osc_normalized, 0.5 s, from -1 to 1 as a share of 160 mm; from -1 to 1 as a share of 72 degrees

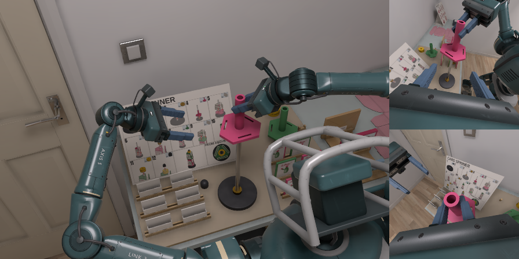R 445 30 447, 54 55 -64, 71 -70 0, 27. L 440 193 431, 1 -88 -48, -100 0 -1, 80. Base. Camera -299 335 1202, 67 -15 -73, -29 -96 -6

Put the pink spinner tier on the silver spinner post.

[-0.003, -0.005, -0.536, 0.000, 0.000, 0.000, 1.00, 0.000, 0.000, 0.000, 0.000, 0.000, 0.000, -0.45, 0.000, 0.000, 0.000]
